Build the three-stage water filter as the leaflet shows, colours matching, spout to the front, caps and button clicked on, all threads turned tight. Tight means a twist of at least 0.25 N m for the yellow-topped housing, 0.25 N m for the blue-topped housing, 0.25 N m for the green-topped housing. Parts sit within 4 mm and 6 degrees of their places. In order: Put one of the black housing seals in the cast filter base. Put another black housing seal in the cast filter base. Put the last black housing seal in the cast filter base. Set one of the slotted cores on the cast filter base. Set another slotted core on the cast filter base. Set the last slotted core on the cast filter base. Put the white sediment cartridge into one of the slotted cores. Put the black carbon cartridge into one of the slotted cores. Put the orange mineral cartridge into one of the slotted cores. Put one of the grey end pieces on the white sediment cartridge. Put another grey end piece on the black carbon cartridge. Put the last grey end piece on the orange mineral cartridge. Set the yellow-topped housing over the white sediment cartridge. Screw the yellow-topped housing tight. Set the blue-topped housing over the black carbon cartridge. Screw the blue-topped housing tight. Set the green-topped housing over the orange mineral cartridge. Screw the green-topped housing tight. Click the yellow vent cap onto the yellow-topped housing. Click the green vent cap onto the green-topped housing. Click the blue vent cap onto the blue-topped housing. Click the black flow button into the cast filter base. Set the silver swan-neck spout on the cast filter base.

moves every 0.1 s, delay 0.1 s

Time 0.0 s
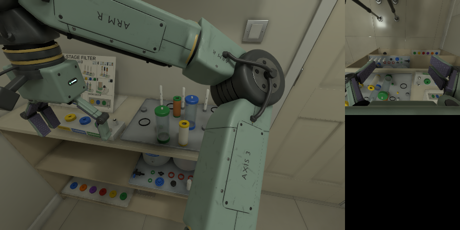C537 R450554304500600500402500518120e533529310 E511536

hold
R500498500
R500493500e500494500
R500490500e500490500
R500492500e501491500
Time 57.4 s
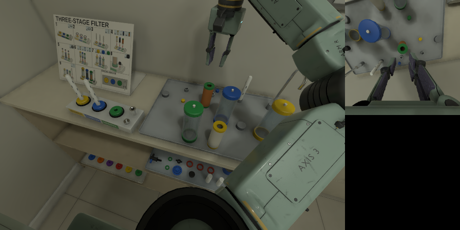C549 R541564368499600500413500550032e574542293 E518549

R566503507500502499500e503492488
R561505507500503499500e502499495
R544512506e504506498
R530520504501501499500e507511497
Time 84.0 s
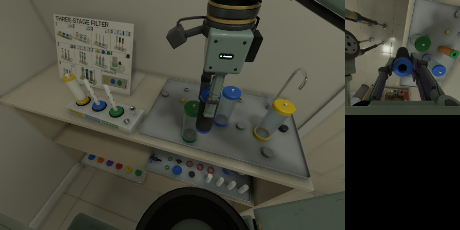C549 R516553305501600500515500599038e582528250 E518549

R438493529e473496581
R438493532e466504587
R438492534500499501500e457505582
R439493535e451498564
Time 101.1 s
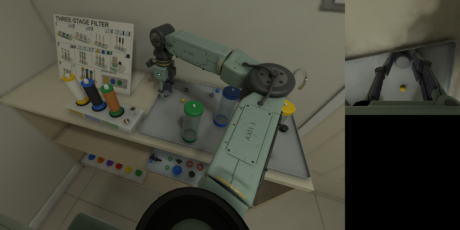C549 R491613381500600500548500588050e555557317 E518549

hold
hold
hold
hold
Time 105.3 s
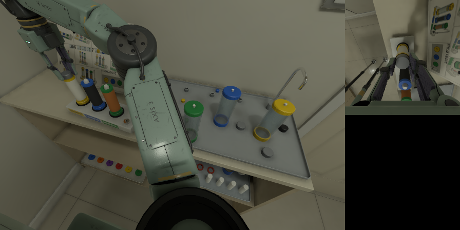C549 R403574363500600500544500590034e480539323 E518549

hold
hold
hold
hold
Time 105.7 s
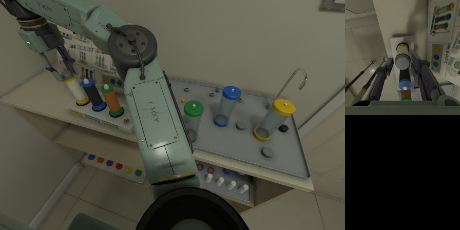C549 R403574363500600500544500590045e480539323 E518549

R503487500
R508475498500502500500
R520471493500506500500
R533479489500511501506
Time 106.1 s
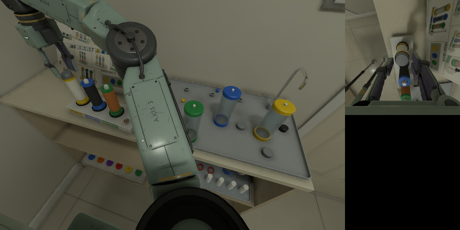C549 R405569362500600500545500589045e480537321 E518549

R550489485501517501500
R562496481501521501500
R567500478500522500500e578499500
R570501477500523501500e576504496
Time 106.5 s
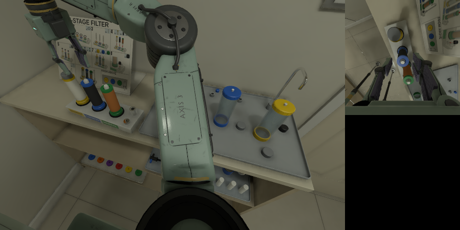C549 R422564357499600502563499578051e503531322 E518549

R570501477500524501500
R570501478499524500500
R569501477499523500500
R570502477500523500500
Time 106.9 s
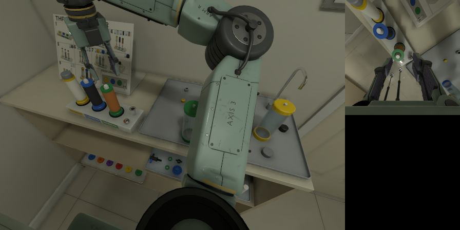C549 R447564349497600504582500557051e533530317 E518549

R569501477500523500500
R569501477500523500500
R568501477500523500500e553507454
R570502477500523500500e550510450
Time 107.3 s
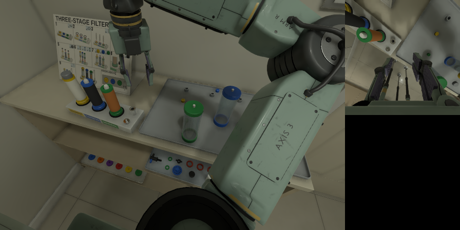C549 R478564339498600506597500524051e559530301 E518549

R570501477500524499500e545511447
R569502478500524499500
R570502477500524499500e533508435
R568503478500523499500e526507434
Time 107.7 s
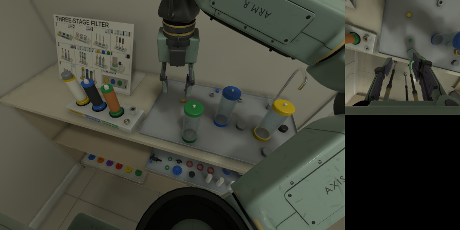C549 R506565330500600508600501491051e578535279 E518549

R569507477501523499500e523514436
R566514478501522499500
R565524479500522499500e514520438
R562530480500521499500e504510435
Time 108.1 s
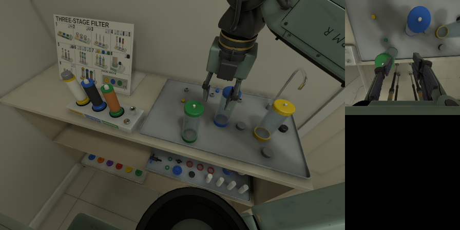C549 R534568321503600509592501460051e588541253 E518549

R560534480500520498500e498506436
R560534481501520498500
R560535481501520499500
R557535482501519499500
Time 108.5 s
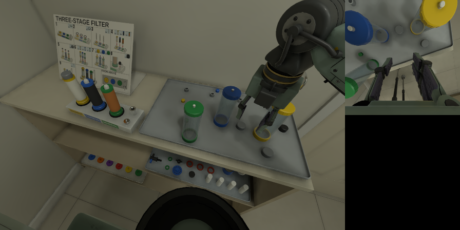C549 R559581313506599508577500436051e589546228 E518549

R546532485500516498500
R535530488500512498500
R520526494500507499500
R509524497
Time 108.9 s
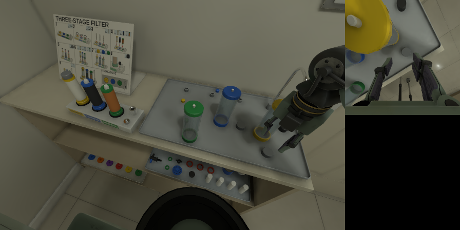C549 R578594307509599507560500420051e589555216 E518549

R502515500
R500506500
R500501500
hold
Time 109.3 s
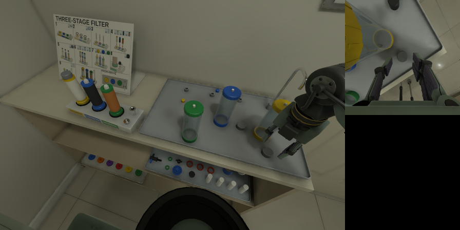C549 R580601306509599507558500418051e589558214 E518549

R500501500
R500508501
R500516501
R500522501
R500521500
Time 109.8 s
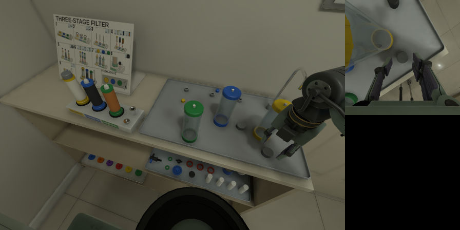C549 R581604306510599507558500419051e589559214 E518549

R500517500
R500513500
R500507500
hold
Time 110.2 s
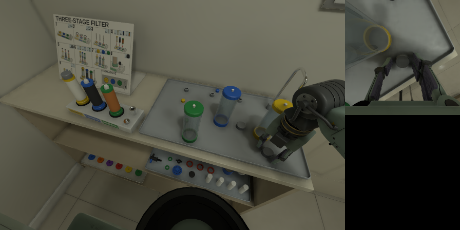C549 R581612306510599507558500419051e590563214 E518549

R500500500
R500500500501500500475
hold
hold
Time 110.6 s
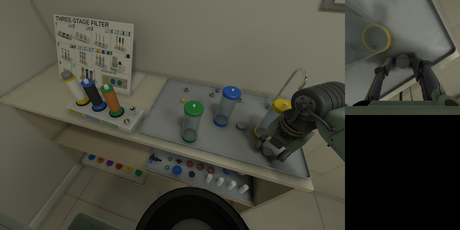C549 R580612306510599507558500419050e590563213 E518549

hold
hold
hold
hold
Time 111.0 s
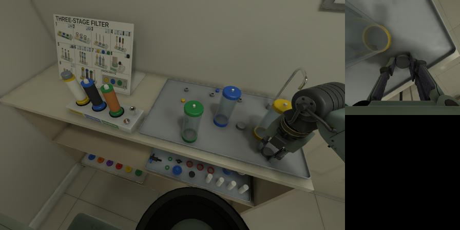C549 R581612306510599507558500419034e589563213 E518549

hold
hold
hold
R500487500
R499472501
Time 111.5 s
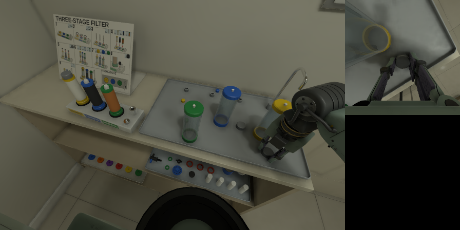C549 R581612306510599507558500419033e589563213 E518549

R494457502
R487450504
R471452509499501500500
R456459514e500469529
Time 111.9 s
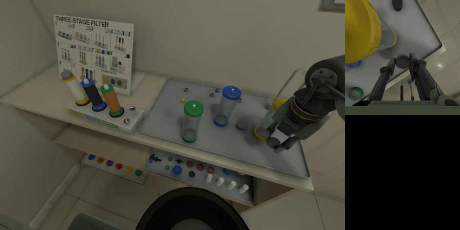C549 R577595307510599508558501418033e588555215 E518549

R445464518
R443468518
R441468519e498475546
R439468519e497479552
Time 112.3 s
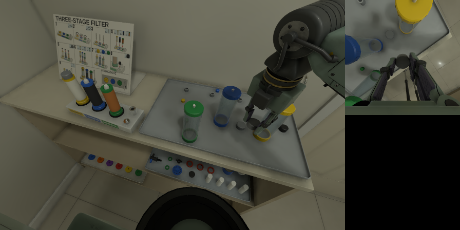C549 R555580314511599507557499418033e587541228 E518549

R439470519e495484559
R438472520500501501500e488479559
R436478520e482478559
R435485521e479484563
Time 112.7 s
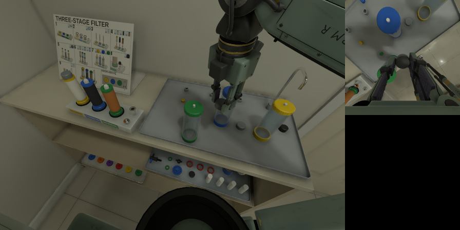C549 R530568322510599507557500417033e584533251 E518549

R435493521e476494569
R434497521e471498571
R434499521501501500500e465501569
R432500521e458502566
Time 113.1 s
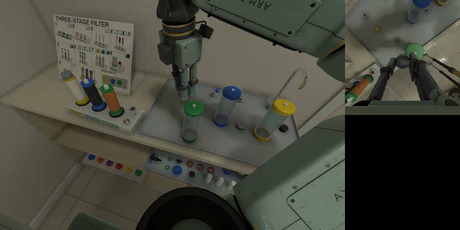C549 R507565329510599506556499417033e574528278 E518549

R432501521e452501559
R432500522e447502555
R432499521e444499545
R433500522e441503541
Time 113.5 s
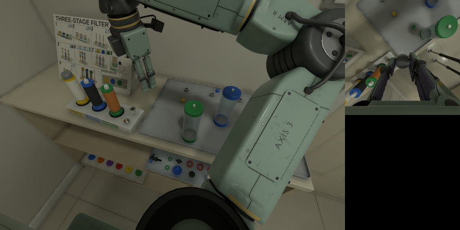C549 R476564338511599506556499417033e554528303 E518549

R433500522501501501500e438506537
R433501522e437506530
R432501522e434502521
R435501521e435501514
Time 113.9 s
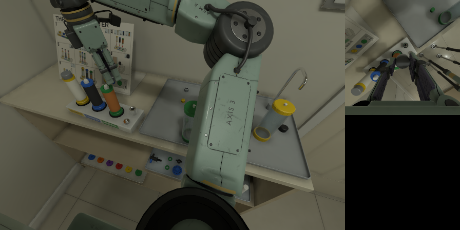C549 R449564346511599506555499416033e529529318 E518549

R441502519
R450505517
R467509512
R482512507
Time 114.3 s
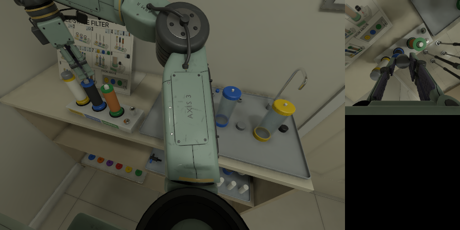C549 R426565353511599506555499416033e504530322 E518549

R494509504
hold
R500501501
hold
R500502500
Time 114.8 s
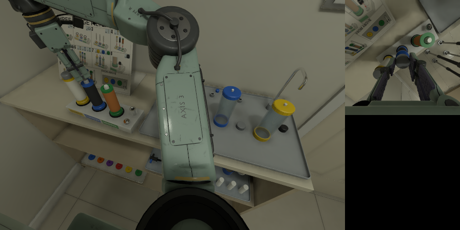C549 R423568354510599507555500416033e499532323 E518549

R501507500
R501512501
R501515501
R500513500500501500500
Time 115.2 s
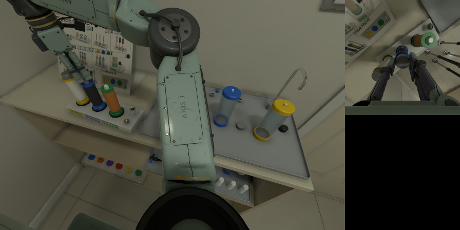C549 R423570354510599507555500417033e500533323 E518549

R500508500
hold
hold
R500501500500500500511
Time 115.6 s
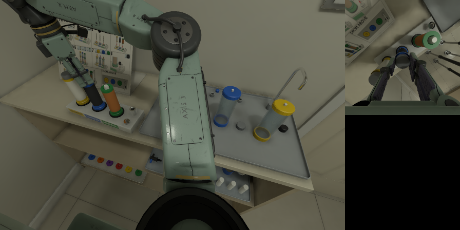C549 R423574354510599507554500416033e501534324 E518549

hold
hold
hold
hold
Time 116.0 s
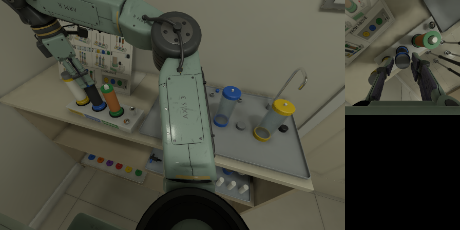C549 R423574354510599507554500416044e501534324 E518549

hold
R502487500500498500500
R506475500500495500500
R517471497500487500500
R530479495500478499500
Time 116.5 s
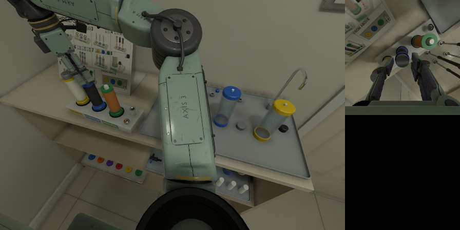C549 R424569354510599507557500418044e501532323 E518549

R545488493500467499500e549501498
R556495492501458499500e563510498
R562499491501453500500
R564501491500451499500
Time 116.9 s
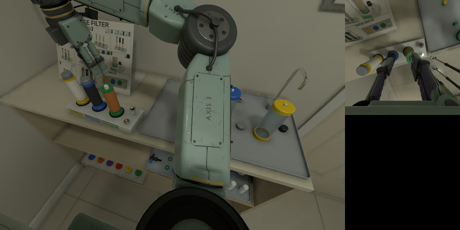C549 R440563352506599512586501449044e519532322 E518549

R564501490500452499500
R562501491500453499500e565518477
R565501491500451500500e565511466
R565500491500451500500e561508459
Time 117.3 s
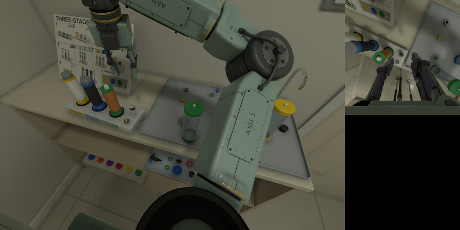C549 R463563349499599515600501506044e547540316 E518549

R564501491500451500500e555511457
R563501491500451500500e548507453
R563501491500452500500e541502450
R564500492500452500500e534504454
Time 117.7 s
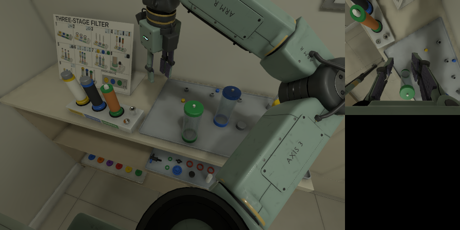C549 R492563345488599511568500574044e570544298 E518549

R564500492500451501500e527503458
R563501492500451501500e520498460
R562501492500451500500e513490463
R561500493500452500500e508490470
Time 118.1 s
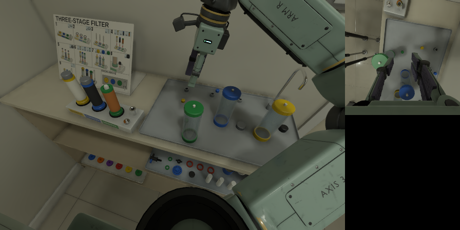C549 R518564341481598501506500600044e582545280 E518549

R562500493499451500500e504489476
R563501492499451500500e502489480
R560502492499452500500e498484481
R559504493500453500500e495478481
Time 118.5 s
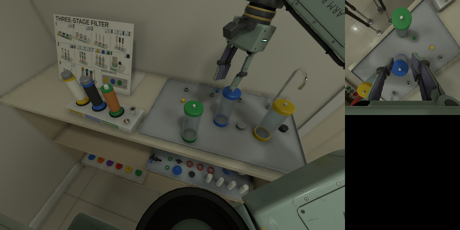C549 R544564338484598489442500582044e585541269 E518549

R549511494500461500500e497485485
R538521495500469499500e502499490
R523539497500481499500e508514493
R511553499500490499500e512523494
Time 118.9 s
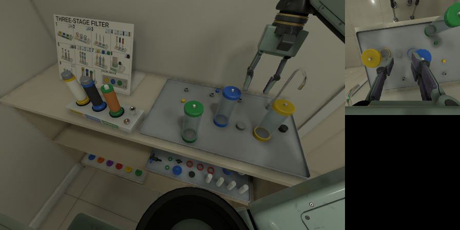C549 R563567336490598482409499542044e585537263 E518549

R504561500
R501561500500499499500
R500549500
R499535500
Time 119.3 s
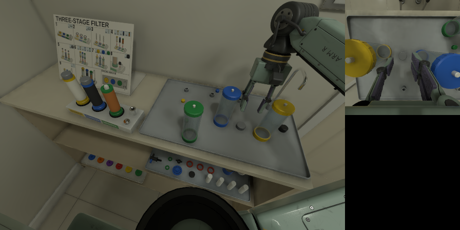C549 R567591335494598480405500530044e590548260 E518549

R499516500
R500506500
hold
hold
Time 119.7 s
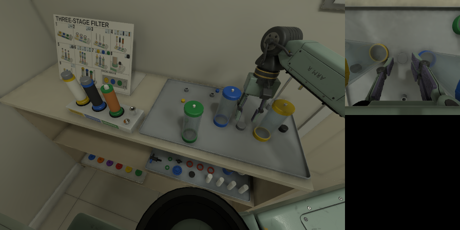C549 R567601335494598480405500530044e591553260 E518549

R500508500
R501516500
R501521500
R501521500
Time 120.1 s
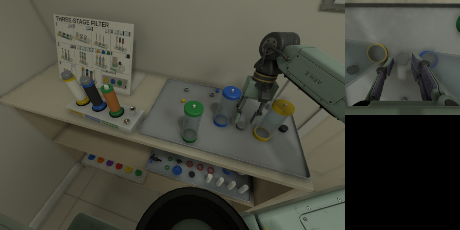C549 R567604335494598480405500530044e592554260 E518549

R500517499
R500514499
R500507500
hold
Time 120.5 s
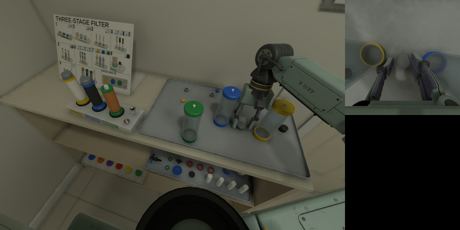C549 R568612335494598480405500530044e593558260 E518549

hold
R500500500500500500481
hold
hold
hold
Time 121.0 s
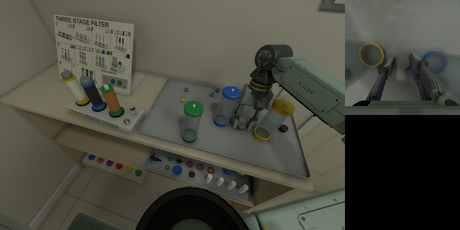C549 R568612335494598480405500530036e593558260 E518549

hold
hold
hold
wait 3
R500487500
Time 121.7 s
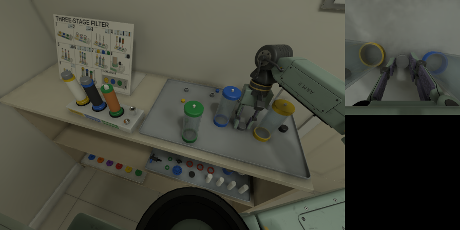C549 R568612335494598480405500530034e593558260 E518549

R500471500
R500453500e493474501
R500443500e490468502
R499435501
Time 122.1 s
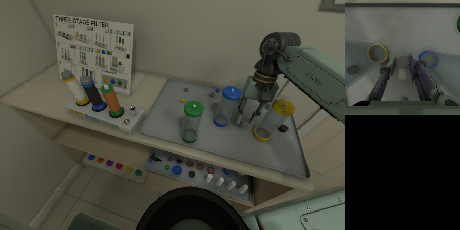C549 R568601335494598480405500530034e592553260 E518549

R497433501
R490440501
R482448502e484471510
R467462503499499500500e484473512
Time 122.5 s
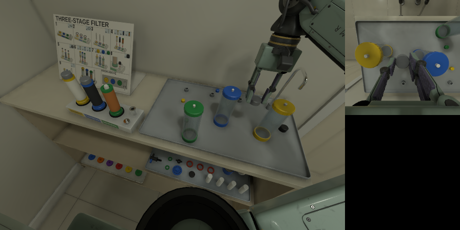C549 R566575335494598481405500530034e586540262 E518549

R454476505e485479515
R442488506500499500500e486484519
R435496507500499500500e485487522
R432499508e485493528
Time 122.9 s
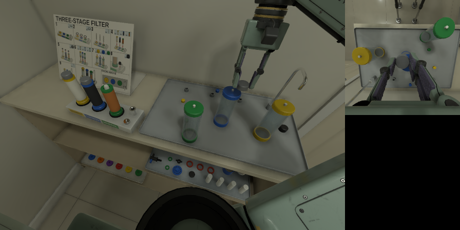C549 R549564337495598480404501529034e580531268 E518549

R433500508500499501500e486502535
R432500508500498501500e483502538
R432500507e481506542
R432500507500499501500e475503542
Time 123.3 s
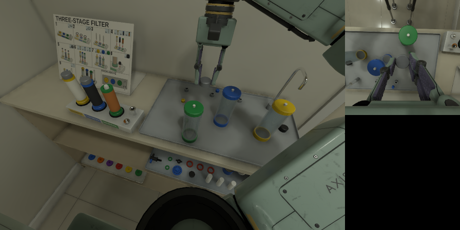C549 R521563340495598480404501527034e573529281 E518549

R433501508500499501500e472506543
R432501508500499501500e466506544
R432500508501499501500
R433500507501499501500e458505540
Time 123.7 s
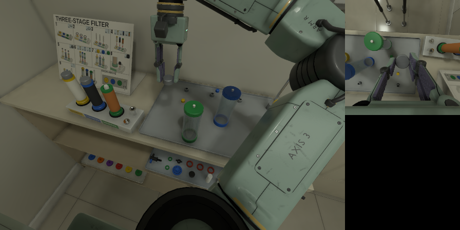C549 R493563343495598479403501525034e561531299 E518549

R432500507e453506539
R433501508500499501500
R435501508501498500500
R442502507
